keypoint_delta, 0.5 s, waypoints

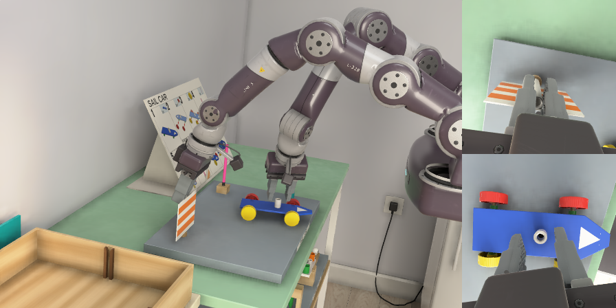R 172 551 1460, -5 92 40, 99 0 12, 36. L -70 521 1315, -30 95 9, 30 0 95, 12. Base. Camera 642, 3 30 95, 100 -9 0

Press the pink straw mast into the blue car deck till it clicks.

R484478544502513454495508482 L500500500496500489504500512 B500500500
